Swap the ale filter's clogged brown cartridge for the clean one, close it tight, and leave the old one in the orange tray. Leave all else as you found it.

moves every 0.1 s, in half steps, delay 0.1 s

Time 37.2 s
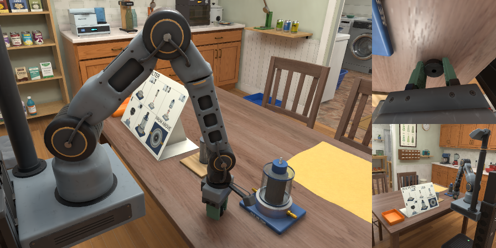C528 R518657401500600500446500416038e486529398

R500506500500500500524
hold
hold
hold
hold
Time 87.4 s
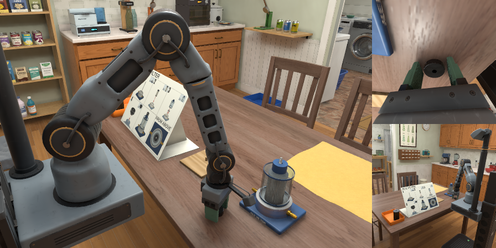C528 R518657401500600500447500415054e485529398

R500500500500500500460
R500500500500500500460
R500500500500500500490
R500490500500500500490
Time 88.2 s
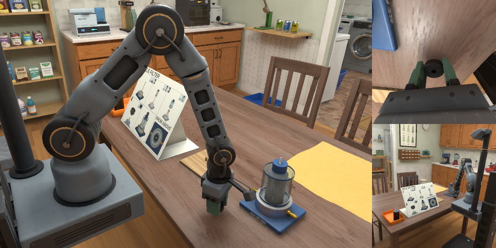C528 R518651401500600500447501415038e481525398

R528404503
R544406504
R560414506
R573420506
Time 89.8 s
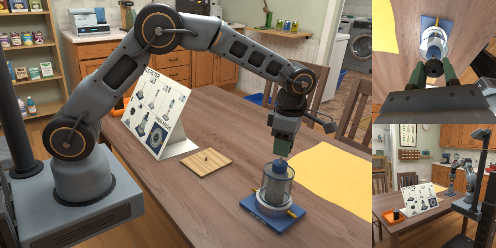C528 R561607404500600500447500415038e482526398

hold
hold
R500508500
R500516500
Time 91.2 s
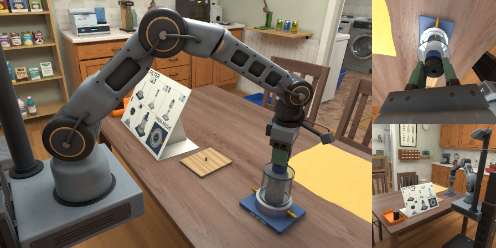C528 R561613404500600500447500415038e484528398

R501502498500562500500
R501502498500590500500
R501502498500608500500
R498502499502616501500
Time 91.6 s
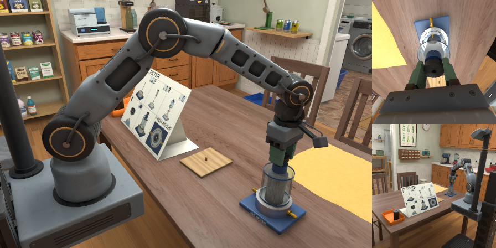C528 R561613404500600500417500444038e484528398

R498502499502616501500
R498502499502618501500
R498502499503618500500
R497502500503618500500
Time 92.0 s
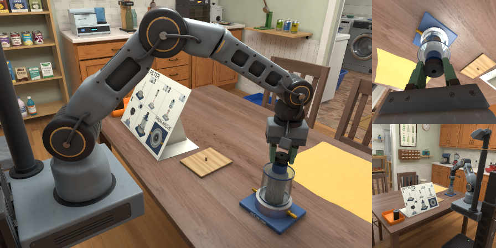C528 R561613404500600499404500529038e484528398

R497502500503618500500
R497502500503618500500
R497502500503616500500
R498502503503618500500
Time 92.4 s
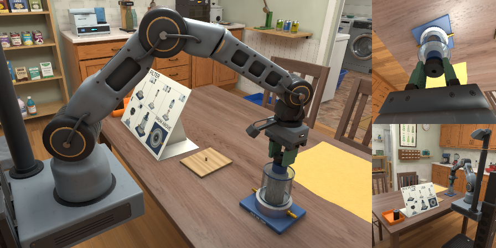C528 R561613404500600499462501593038e484528398

R498502503503618500500
R498502503503618500500
R498502503503618500500
R500502503503618500500
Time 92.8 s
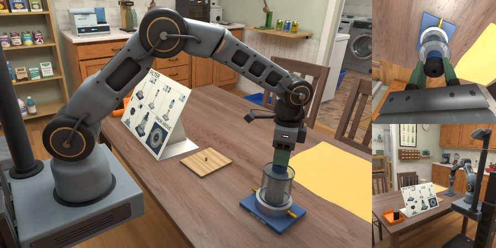C528 R561613404500600499548501588038e484528398

R500502503503618500500
R500502503504618498500
R500502503504616498500
R502502504502618497500
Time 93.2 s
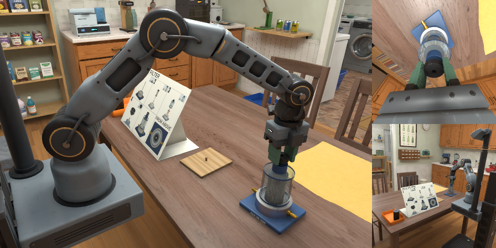C528 R561613404499600499598501518038e484528398

R503502502502614497500
R503502502502598497500
R503502502501578498500
R503502502501544498500
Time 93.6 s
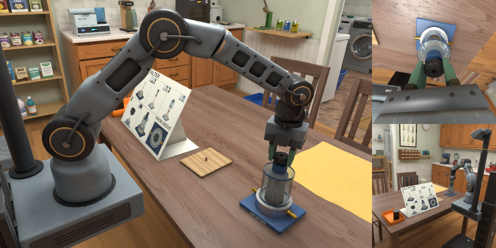C528 R561613404499600500580501440038e484528398

hold
R503502502501504498500
hold
hold
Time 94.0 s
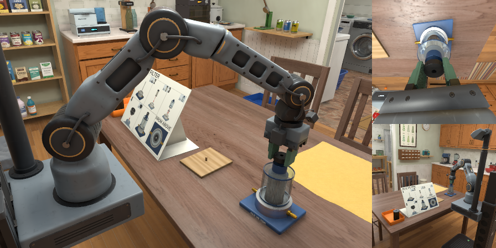C528 R561613404499600500567501426038e484528398

R503502502501500498511
hold
hold
hold
hold
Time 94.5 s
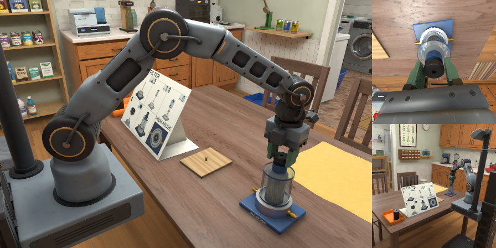C528 R561614404499600500567501425048e484528398

hold
R500500500500494500500
R500500500498470499500
R500500500498440499500
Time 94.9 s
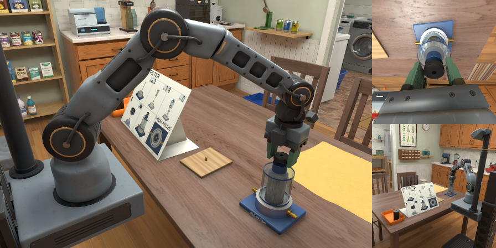C528 R561614404499600500570500429049e484528398

R500500500500412500500
R500498500500394500500
R500498500500386500500
R498500499500382500500
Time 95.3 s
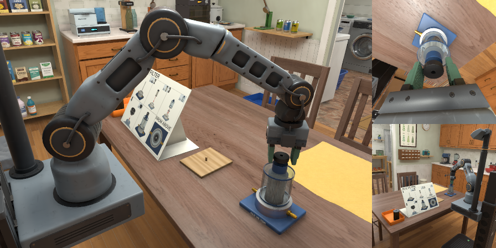C528 R561614404500600500600500491049e484528398

R498500499500384500500
R500498500498384499500
R500498500498384499500
R499500502500384500500
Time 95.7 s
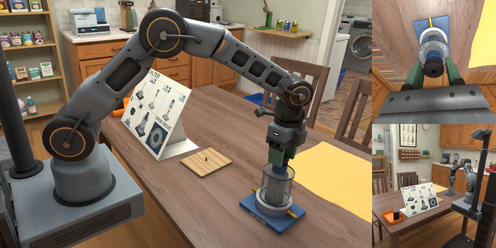C528 R561613404500600500569500572049e484528398

R500500500500384500500
R500500500498382499500
R500500500498384499500
R500500500499386502500
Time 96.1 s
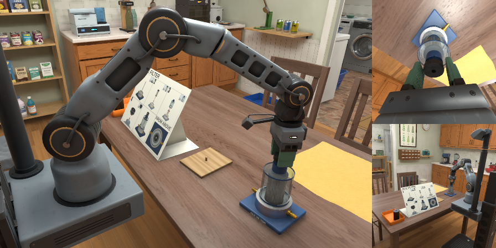C528 R561613404501600500488500599049e484528398

R500498500499384502500
R500498500498384499500
R500498500500386497500
R498500499500384500500
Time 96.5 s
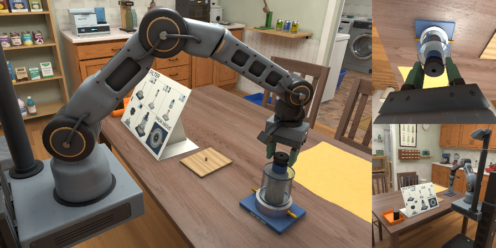C528 R561613404500600500415500553049e484528398

R498500499499384502500
R500500500498386499500
R499500502498382499500
R499500502500386500500
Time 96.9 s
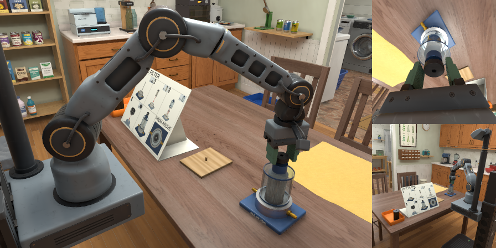C528 R561613404500600500405500468049e484528398

R500500500500402500500
R501500498500424500500
R500498500500458500500
hold
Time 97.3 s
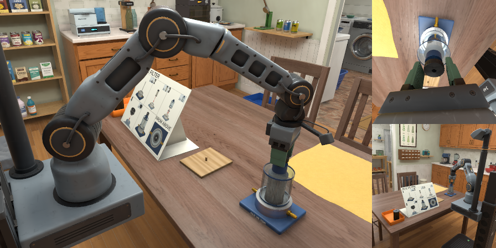C528 R561613404500600500445500416049e484528398

hold
hold
R500500500500500500460
R500500500500500500460
R500500500500500500460
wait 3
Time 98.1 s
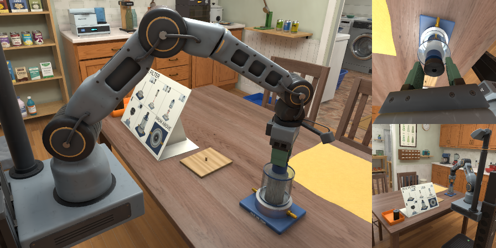C528 R561613404500600500447500415048e484528398

R500500500500500500460
R500500500500500500490
R500500500500518500490
R500500500500546500490
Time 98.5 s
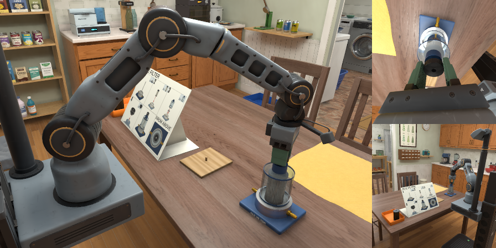C528 R560613404500600500446500416039e484528398

R500500500500576500500
R500500500500600500500
R500500500500612500500
R500500500502614501500
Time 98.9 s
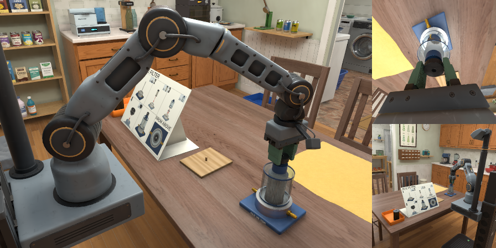C528 R561613404500600500407500464039e484527398

R500500500502616501500
R500500500500616500500
R500500500502616501500
R500500500503616500500
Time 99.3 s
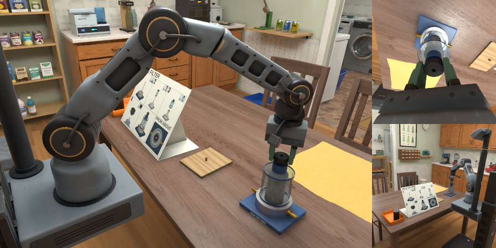C528 R561613404500600500413500550039e484528398

R497500500502616501500
R497500500502616501500
R497500500502616501500
R497500500503618500500
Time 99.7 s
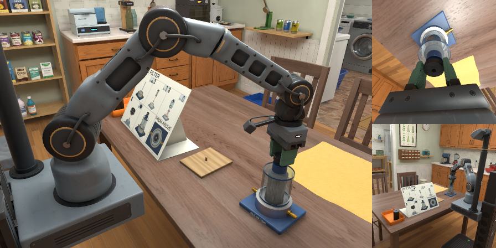C528 R561613404500600499484501599039e484528398

R499500502503616500500
R499500502503616500500
R499500502503614500500
R499500502503616500500
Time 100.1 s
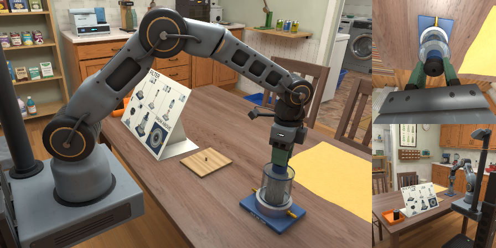C528 R561613404500600499566501575039e484528398

R499500502503618500500
R499500502504616498500
R499500502504616498500
R500500503501618498500
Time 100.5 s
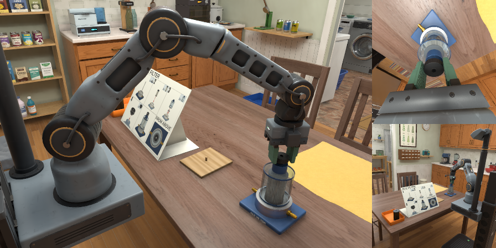C528 R561613404499600499600501496039e484528398

R500500503501606498500
R500500503501588498500
R500500503501560498500
R500500503501526498500
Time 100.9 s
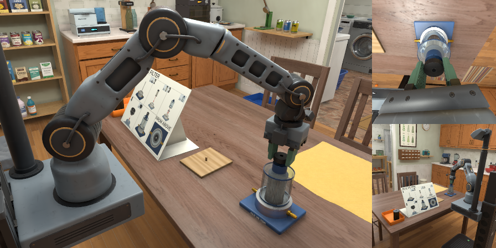C528 R561613404499600500571500430039e484528398

hold
hold
R500500503501500498510
hold
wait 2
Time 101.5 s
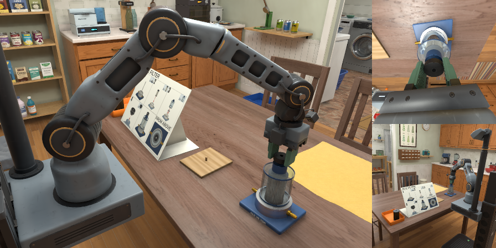C528 R560613404499600500566500425039e484528398

hold
hold
R500500500500494500500
R500500500500468500500
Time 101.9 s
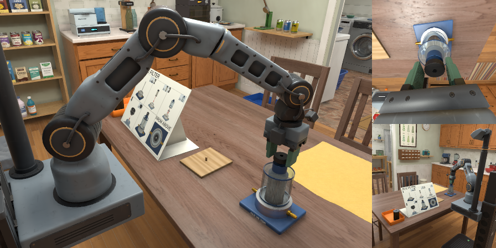C528 R561613405500600500566500425049e484528398

R500500500498438499500
R500500500498412499500
R500500500500394500500
R501500498500384500500
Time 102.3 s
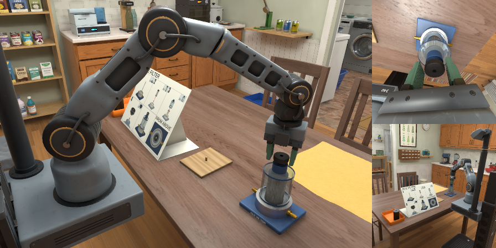C528 R561613405500600500591500460049e484527398

R501500498498384499500
R500500500498386499500
R499500502499386502500
R500500500499384502500
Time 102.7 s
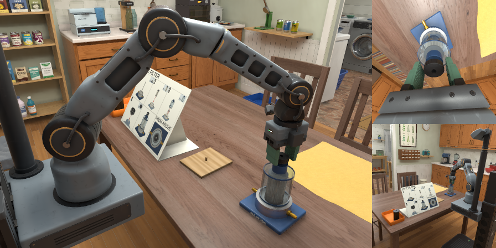C528 R561613404500600500589500545049e484527398

R500500500500384500500
R500500500500384500500
R500500500498384499500
R500500500498386499500
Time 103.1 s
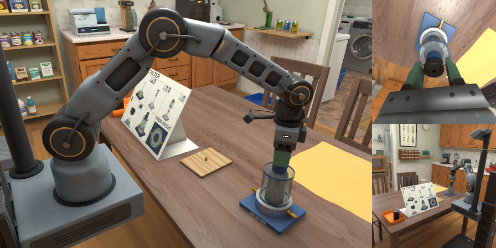C528 R561613404500600500521500598049e484528398

R500500500500384500500
R500500500500384500500
R500500500500384500500
R500500500498384499500
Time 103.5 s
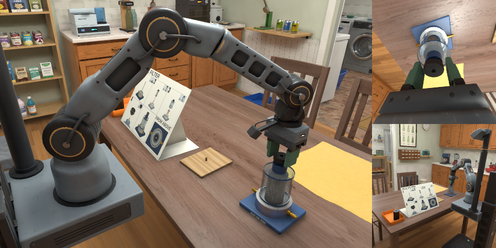C528 R561613404500600500438500578049e484528398

R500500500498386499500
R500500500500384500500
R500500500500384500500
R500500500498384499500
